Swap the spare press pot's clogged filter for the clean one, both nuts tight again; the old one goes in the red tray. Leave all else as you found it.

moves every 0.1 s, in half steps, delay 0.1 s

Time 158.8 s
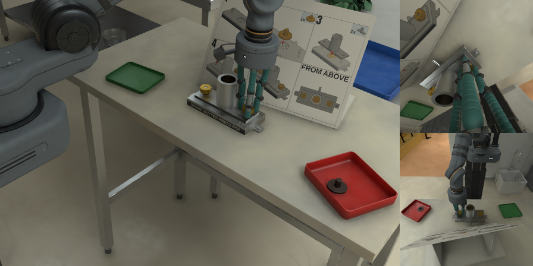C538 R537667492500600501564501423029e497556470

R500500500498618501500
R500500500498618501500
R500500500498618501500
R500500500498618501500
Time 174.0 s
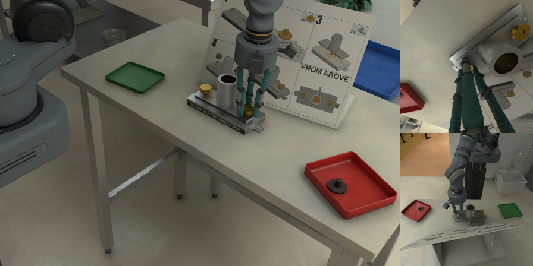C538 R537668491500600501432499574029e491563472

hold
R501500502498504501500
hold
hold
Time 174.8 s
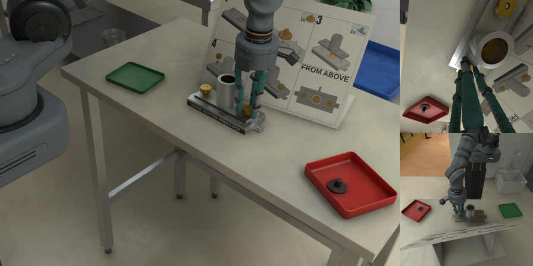C538 R537668492500600500449500586038e491564472

R500500500500492500500
R500500500500456500500
R500500500500416500500
R499500498500398500500
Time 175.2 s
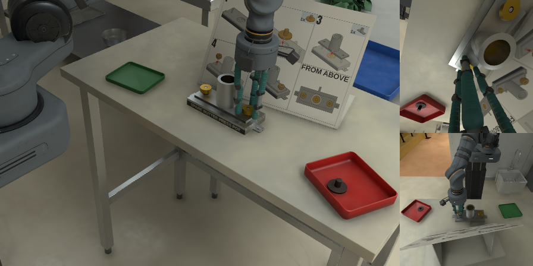C538 R537668492500600500431500573037e492563472

R499500498503396501500
R500500500501396502500
R500500500500396500500
R500500500502396499500
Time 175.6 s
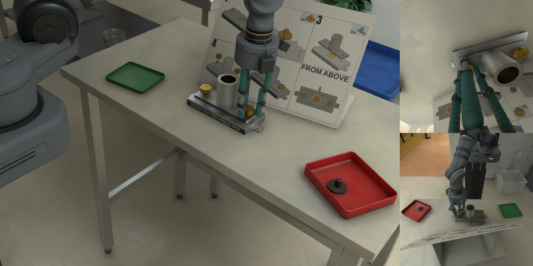C538 R537668492500600500400500503037e493561472

R499500498501396502500
R500500500501394502500
R500500500503396501500
R500500500502396499500
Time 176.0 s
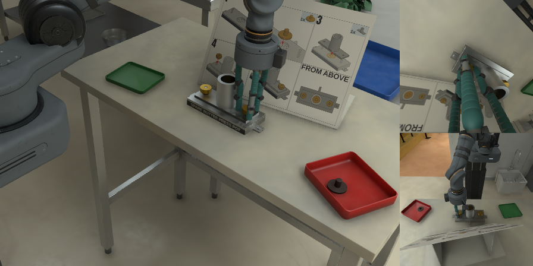C538 R537668492500600500427500431037e495559471

R499500498500396500500
R499500498501396502500
R502500499501394502500
R500500500500394500500
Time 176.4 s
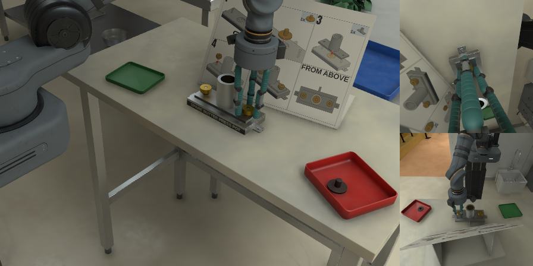C538 R537668491500600500497500400037e497557470

R498500501500402500463
R497500499501440502500
R500500500501480502500
hold
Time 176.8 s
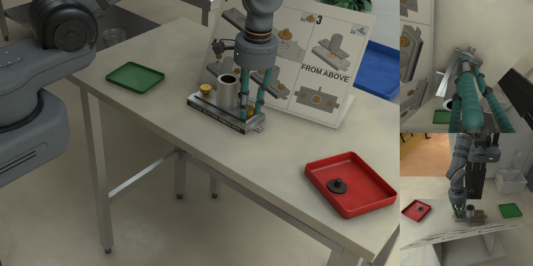C538 R537668492500600500551500414031e498556470

R499500498500500500500
hold
hold
hold
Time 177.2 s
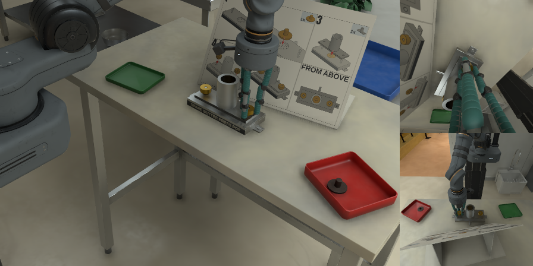C538 R537668492500600500552500414029e498556470

R499500498500508500500
R499500498500546500500
R499500498500588500500
R499500498500606500500
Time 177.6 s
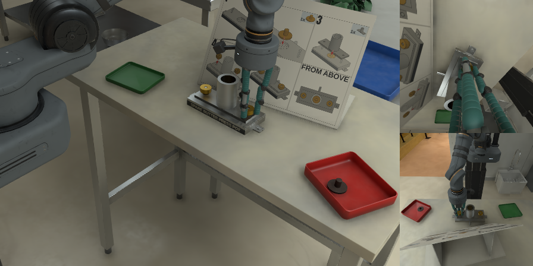C538 R537668492500600500531500405029e497557470

R499500498499608498500
R499500498499610498500
R500500500497610499500e484512508
R500500500498608501500
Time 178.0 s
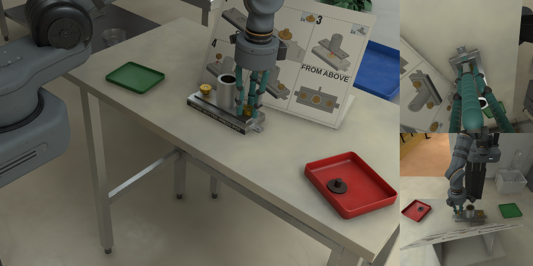C538 R537668492500600501451500413029e495558471

R500500500497608499500
R500500500497608499500
R500500500498610501500
R500500500498610501500
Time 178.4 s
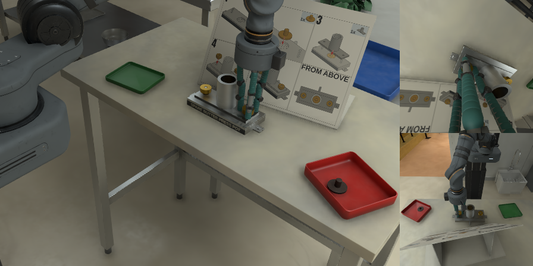C538 R537668491500600501403500475029e493560471

R500500500498606501500
R500500500498594501500
R500500500498582501500
R500500500498568501500
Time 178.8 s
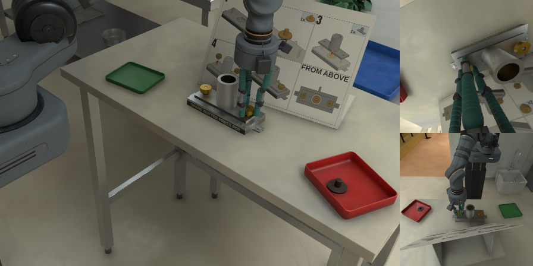C538 R537668491500600500411500546029e492562472

R500500500498552501500
R500500500500532500500
hold
R500500500500510500500
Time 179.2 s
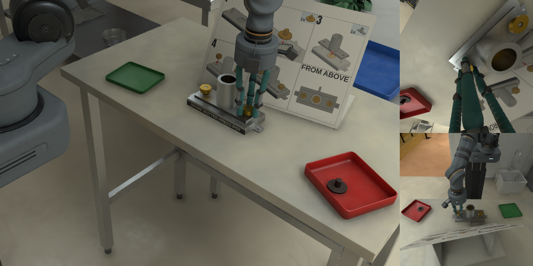C538 R537668491500600500427500568030e491563472

hold
hold
R500500500500506500510
R500500500500506500507
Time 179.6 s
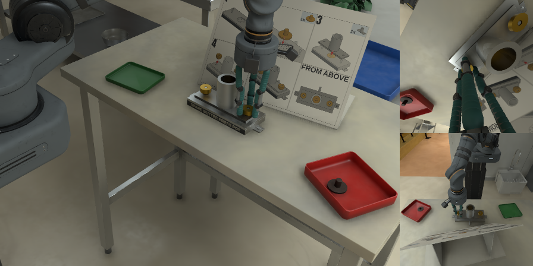C538 R537668491500600500428500569030e491563472

hold
hold
hold
hold
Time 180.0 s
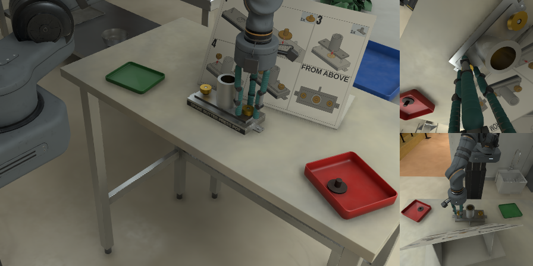C538 R537668491500600500429500571037e491563472

R500492500
R499484498
R498470494
R498456488
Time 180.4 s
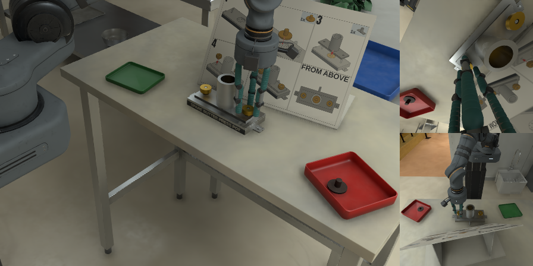C538 R537665491500600500429500571037e490560472

R494444477
R491440463500500500540
R488438455501500502540
R486440450499500503540
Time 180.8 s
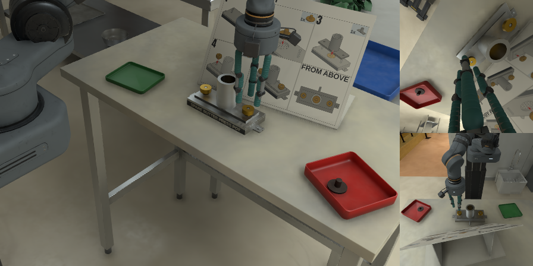C538 R535652484500600501429500571042e486551466

R486444448498500501540
R486446450498500501540
R488452455
R491462463
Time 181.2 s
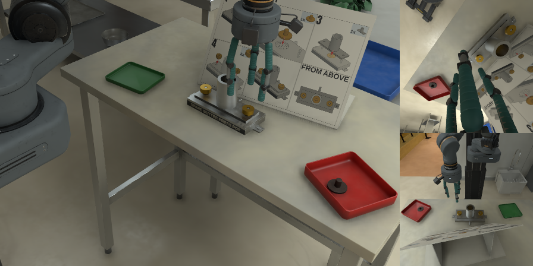C538 R533640473501600500429500571076e480541460

R493476475
R497486486
R498494494
R499498498
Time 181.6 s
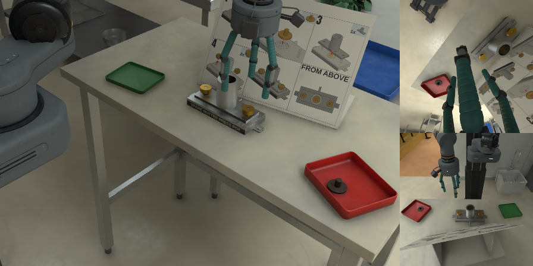C538 R532636470500600500430500571090e479539458

hold
hold
hold
hold
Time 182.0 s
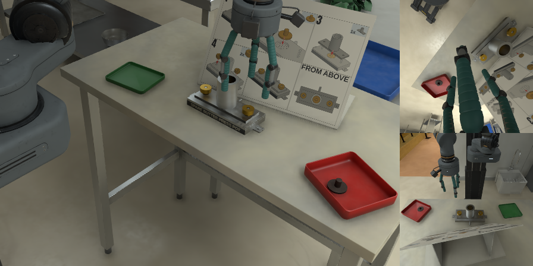C538 R532636470500600500429500571090e479539458

hold
hold
hold
hold
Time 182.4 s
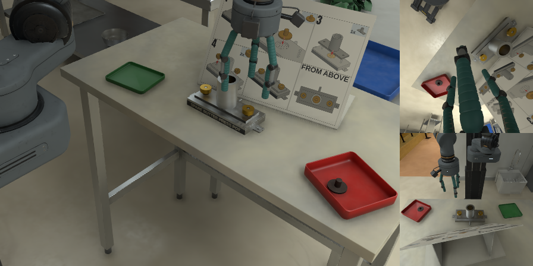C538 R532636470500600500429500571090e479539458

done
